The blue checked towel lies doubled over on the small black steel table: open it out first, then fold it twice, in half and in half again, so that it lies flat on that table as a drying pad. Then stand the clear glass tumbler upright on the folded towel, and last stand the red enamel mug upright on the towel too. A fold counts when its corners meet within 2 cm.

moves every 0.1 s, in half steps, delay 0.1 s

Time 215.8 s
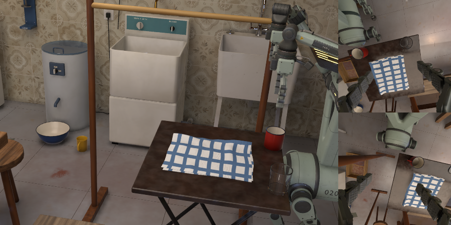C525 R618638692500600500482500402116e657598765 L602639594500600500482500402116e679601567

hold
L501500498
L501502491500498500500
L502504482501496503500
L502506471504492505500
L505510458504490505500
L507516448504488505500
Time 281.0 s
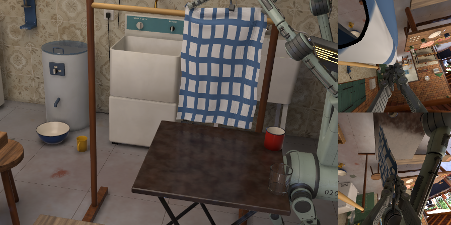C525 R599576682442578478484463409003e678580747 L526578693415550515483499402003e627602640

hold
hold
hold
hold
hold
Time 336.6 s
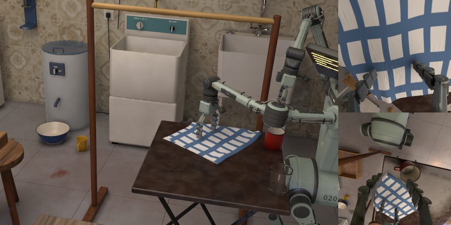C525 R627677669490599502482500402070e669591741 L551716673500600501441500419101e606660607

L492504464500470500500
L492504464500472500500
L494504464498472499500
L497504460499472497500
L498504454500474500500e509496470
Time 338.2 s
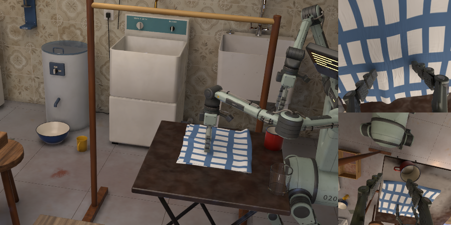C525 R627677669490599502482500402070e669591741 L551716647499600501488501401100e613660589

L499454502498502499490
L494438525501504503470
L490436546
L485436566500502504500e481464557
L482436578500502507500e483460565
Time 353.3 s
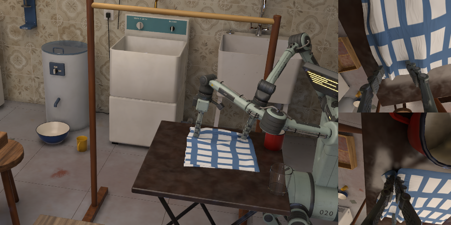C525 R594713668476597505483501402004e655621728 L541713676489599503483501402064e606670616

L499510494500500500490
L498508492
L496510491498500499490
L496510491498500499490
L496510491
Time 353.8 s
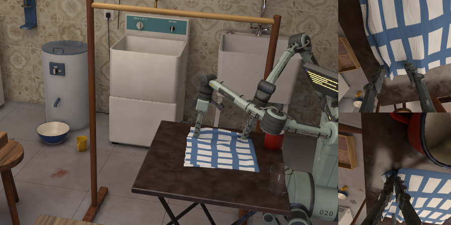C525 R594713668476597505483501402004e655621728 L541713675489599502482500402045e607670615

L497512493500500500497
hold
L499512497
hold
hold
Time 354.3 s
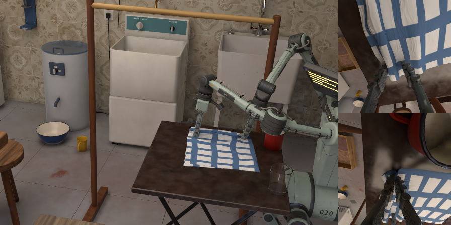C525 R594713668476597505483501402004e655621728 L541713674489599503482501402042e607670614

L499512494499500497490
L498510492499500497490
L496510491498500499490
L497510489498500499490
L497510489500500500490
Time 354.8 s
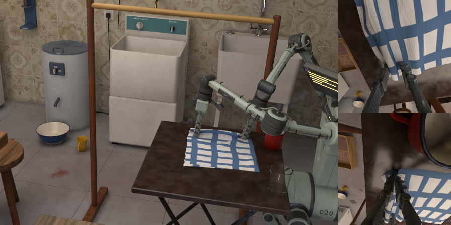C525 R594713668476597505483501402004e655621728 L541712672490599503482501402024e607670613

L497510489500500500490
L496512488498500499491
L496512488498500499492
L496512491498500499492
L498512492500500500492
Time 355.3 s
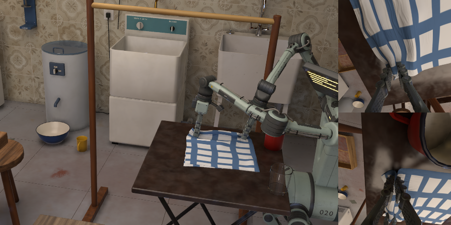C525 R594713668476597505483500402004e655621728 L540713670489599503482501402015e607670611

L497512493500500500493
hold
hold
L498512499
hold
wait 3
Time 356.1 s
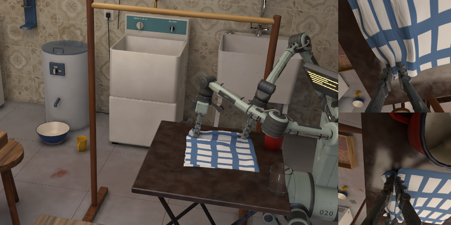C525 R594713668476597505483501402004e655621728 L540713669489599503482501402014e607671610

R502492501500500500500 L501496503
R502478501499500502500 L503480507499500502500
R503466502500500504500 L504464512500500504500e505476508
R506458501502500508500 L508456514500500507500e507468504
R507454500503500511500 L510452518500500507500e507474504
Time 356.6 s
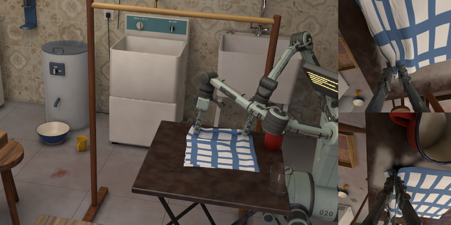C525 R595706668473596505483500402004e659618729 L541706671486599502483500402014e608666612

R507450500502500513500e528478508 L512448519502500508500e506476501
R506452501503500511500e518486516 L510450518502500508500
R506458501503500511500e516490512 L509458515502500508500
R503476499e514494504 L505478508
hold
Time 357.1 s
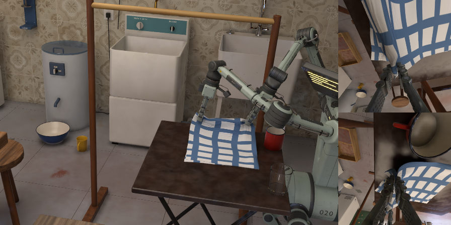C525 R597695668463593507483500402004e665614731 L544694676479598504483500402014e610661612

hold
hold
L502500501
hold
L500500500500502500500
L502502501504506498500
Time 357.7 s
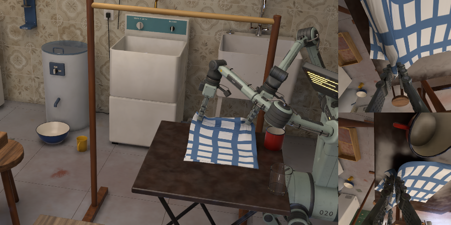C525 R596695668463593507483500402004e665614731 L544695676479598504482500402014e610661612

L504506500506508494500
L504508500507510493500
L504508500509512494500
L504508500508512495500
L506508501509512494500
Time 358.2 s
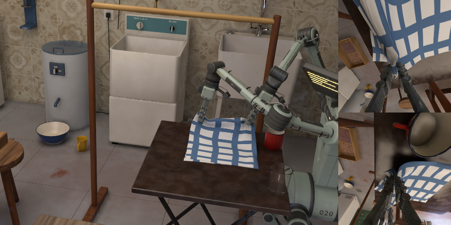C525 R596695668463593507483500402004e665614731 L545696676485598512473508404014e609664610

L506508501509512494500
L506508499509512494500
L506508501507512493500
L506508501506512494500
L506508501506512494500
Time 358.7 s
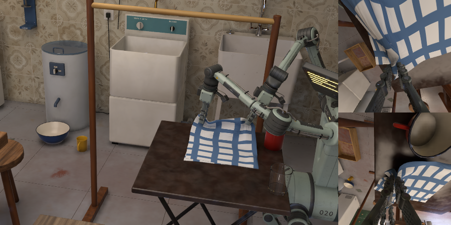C525 R596695668463593507483500402004e665614731 L547699676494598521462517409014e609667608

L504508500509512494500
L506508501509512494500
L507508500509512494500
L506508499507512493500
L503508499507512493500
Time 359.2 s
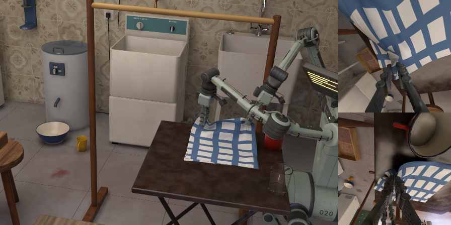C525 R596695668463593507483500402004e665614731 L548701676503596528453526415014e608671607

L503510499506510494500
L503514499505508496500
L500520496
L497526493
L496528491e500510488
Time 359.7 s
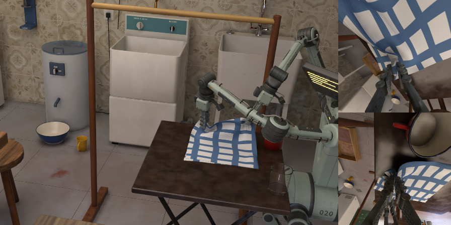C525 R596695668463593507483500402004e665614731 L549705675507595531449531419014e608674606

L495524492e501508491
L498514496e500504496
Le501500498
hold
hold
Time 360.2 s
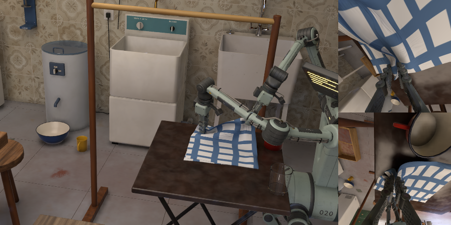C525 R596695668463593507483500402004e665615731 L548709674507595531449531419014e608675605

hold
L496506495496500502500
L494514491492500505500
L497516493488500509500
L499516497480500513500
L502512504476500516500
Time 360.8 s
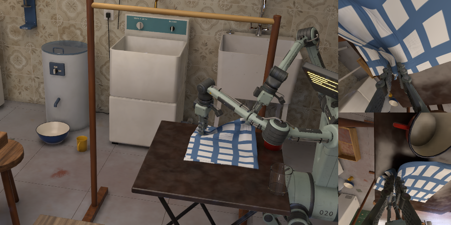C525 R596695668463593507483500402004e665614731 L547712673502597524448522417014e608675605

L503512507474500515500
L502512504478500512500
L501512503486500508500
L500512500493500503500
L500512500
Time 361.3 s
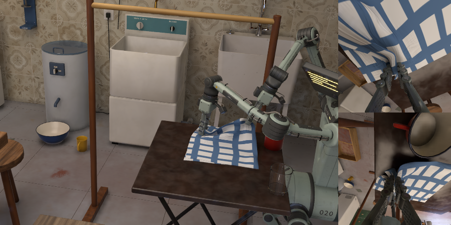C525 R596695668463593507483500402004e665614731 L548712674491599506447500415014e608671608

hold
hold
L498504499
L498496496
R500500500 L493496489
L488498481
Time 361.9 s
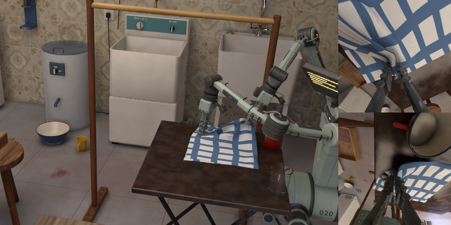C525 R596695668463593507483500402004e665615731 L547712673491599505447500415014e608671608

L491508485
L496514495500502500510
L501510503501500498508
L504508505503500499518
L506508509
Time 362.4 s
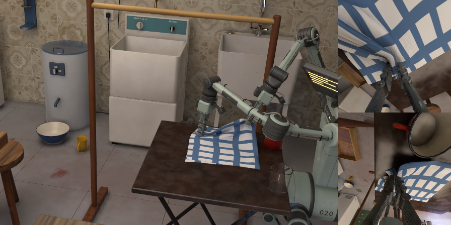C525 R596695668463593507483500402004e665614731 L546712671491599507447501415022e608672607

L505508510501500498521e502494501
L507508511e500494504
L507508511498500499528
L507508511
L507506511500500500516
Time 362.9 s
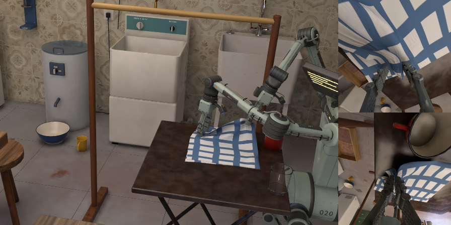C525 R596695668463593507483500402004e665614731 L548713674492599507447501415053e608671608

L507506511500500500500
L507508511500500500516
L507508511
L506508513500500500516
L506508513
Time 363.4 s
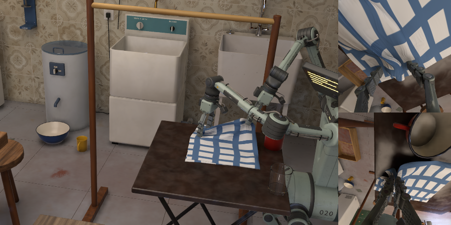C525 R596695668463593507483500402004e665614731 L550714677491599507447501415082e608671609

L507510511500500500515
L505510510
L505510510
L503500507
L503494507498500499490
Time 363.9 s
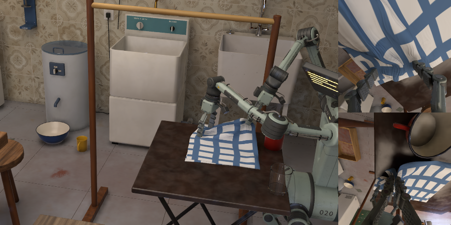C525 R596695668463593507483500402004e665614731 L551715680491599506447500415097e607672610

L508478514499500502490
L515466521499500502483
L512476515
hold
L498500499
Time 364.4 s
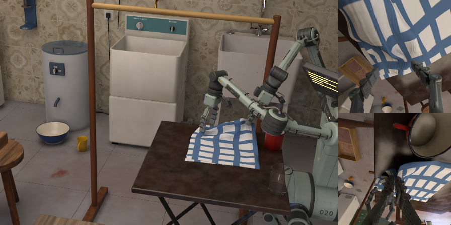C525 R596695668463593507483500402004e665614731 L553710683491599505447499415080e607669612

hold
hold
hold
L504498505500500500477
L506498509
L503504507
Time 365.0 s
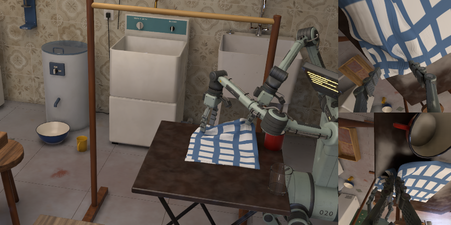C525 R596695668463593507483500402004e665614731 L554710684491599505447499415080e607669613

L502514501
L500518500501500498500
L500516500
L500512500
L498512499
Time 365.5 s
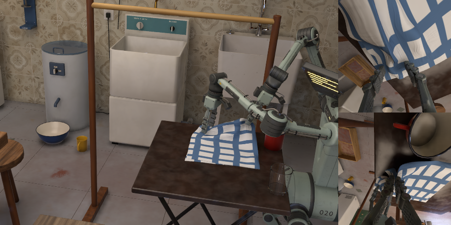C525 R597695668463593507483500402004e665614731 L554713684491599506447500415057e607671612

L498512499500500500500
L499512497500500500490
L498512496500500500490
L497510493498500499490
L494510491
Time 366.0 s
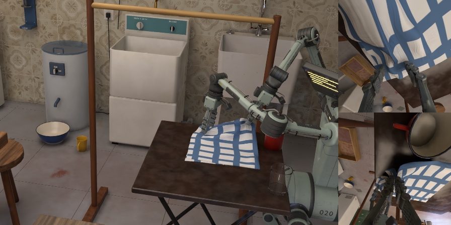C525 R597695668463593507483500402004e665614731 L554713684491599506447501415057e607671612

L494510491
L494510491500500500490
L494512491500500500490
L497510493498500499490
L498510496497500501490
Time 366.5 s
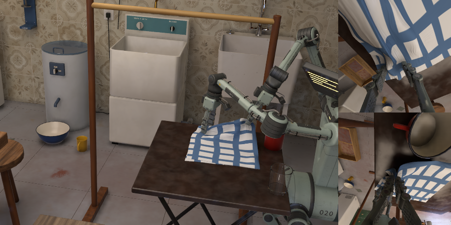C525 R597695668463593507483500402004e665614731 L553712682492599507447501415043e607671611

L498512499499500502490
L500512500500500500500
hold
hold
L500512500500500500508
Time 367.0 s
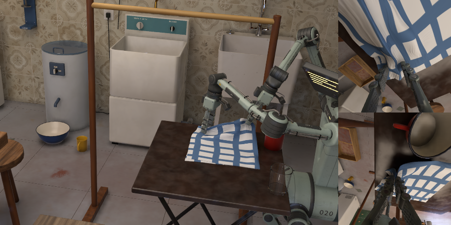C525 R597695668463593507483500402004e665614731 L553712682491599506447500415034e607671611

hold
hold
L500502500
L500494500499500497508e502488504
L500488500
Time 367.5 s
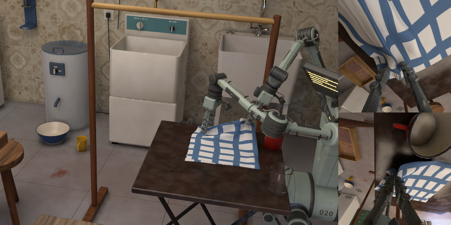C525 R596695668463593507483500402004e665614731 L553712682491599506447500415041e607670611

L498484503501500498514
L491490511499504497500
L481496519496506495500
L477500526
L476502523498502499500
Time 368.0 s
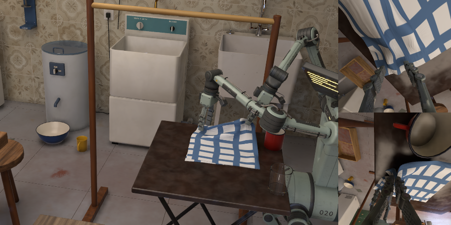C525 R596695668463593507483500402004e665614731 L549710685494600504444500417055e606669620

L485502512
L495500504
hold
hold
L500508500499500502500
L500516500496500502500
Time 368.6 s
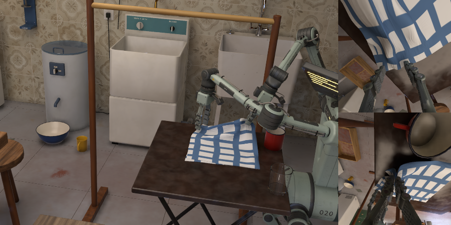C525 R596695668463593507483500402004e665614731 L547710687494600504444500417055e606669623

L500518500
L500514500499500502500
hold
L500508500500500500508
L499508497
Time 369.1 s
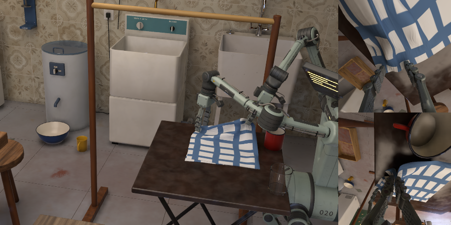C525 R596695668463593507483500402004e665614731 L547713687493600503444498417055e606670622

L497510493498500499516
L494512491
L494510491
L496500495501500498500
L498490499501500498490
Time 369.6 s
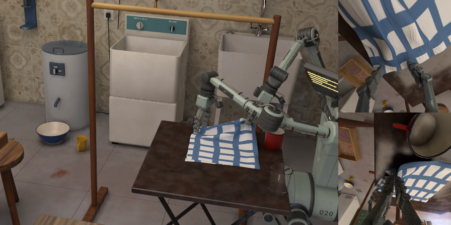C525 R597695668463593507483500402004e665614731 L546713686493600503444499417071e606670622

L498484511497500493490
L496480521491500488484
L495490516490500486500
L497500505491500488500
L500502500494500491500
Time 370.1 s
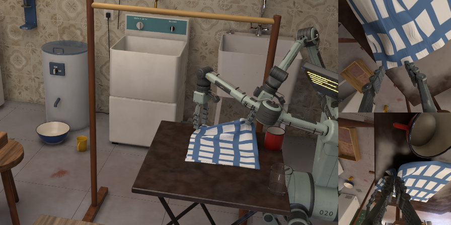C525 R596695668463593507483500402004e665614731 L545710688503600498444500417055e606669636

hold
L500500500
hold
L500502500
L501508503
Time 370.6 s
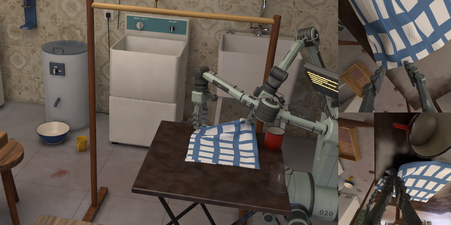C525 R596695668463593507483500402004e665614731 L545710688506600496444500417055e606669638

L501514503
L501518503503500499500
L500516500
L500510500500500500500
L498510499498500499490
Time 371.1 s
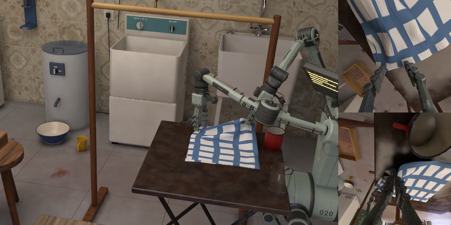C525 R597695668463593507483500402004e665614731 L546713689505600497444500417055e606670637

L498510496501500498490
L496510495501500498490
L495508492
L495508492498500499490
L494510491500500500490
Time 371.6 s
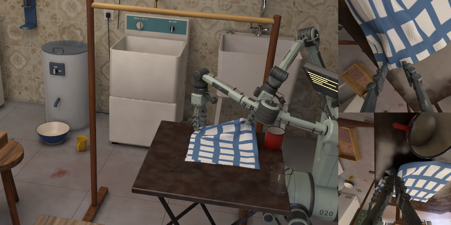C525 R597695668463593507483500402004e665614731 L545713688506600497444500417043e606670637

L494510491500500500490
hold
hold
hold
hold
hold
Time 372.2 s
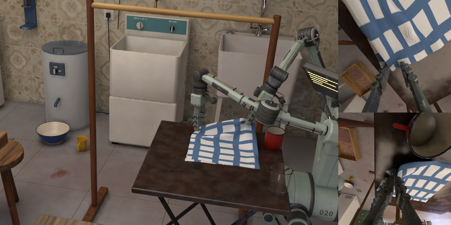C525 R597695668463593507483500402004e665614731 L544713687506600497444501417034e605670637

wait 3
L498510499498500499490
L496510495498500499490
L495510492500500500490
L494510491500500500490
L494510491501500498490
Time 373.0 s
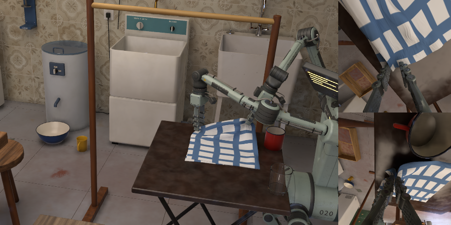C525 R597695668463593507483500402004e665614731 L544713686505600497444500417024e605670637

L494510491
L494512491
L498510496498500499497
hold
hold
